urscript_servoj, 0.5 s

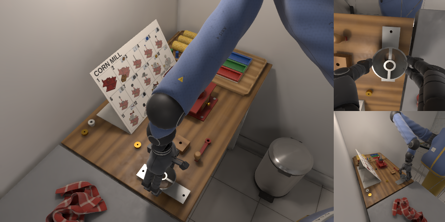R joints 114 9 -114 124 -61 9 92, 530 82 69, -1 0 -100, -35 94 0, 78, tips 0 -53 177, 15 48 178, -15 48 178. Torso joints 614. Base. Camera 221 301 873, 51 -39 -77, -60 -80 0
servoj([1.9810, 0.1615, -1.9921, 2.1656, -1.0641, 0.1530, 1.5973])
rq_move(124)
set_thumb([0.000, -0.053, 0.177])
set_index([0.015, 0.048, 0.178])
set_middle([-0.015, 0.048, 0.178])
set_torso([0.614])
set_base([0.000, 0.000, 0.0000])

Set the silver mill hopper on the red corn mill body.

servoj([2.1060, 0.3038, -2.0072, 2.1736, -1.0762, 0.2758, 1.2229])
rq_move(149)
set_thumb([0.000, -0.040, 0.176])
set_index([0.015, 0.038, 0.177])
set_middle([-0.015, 0.037, 0.177])
set_base([0.000, 0.000, 0.0004])
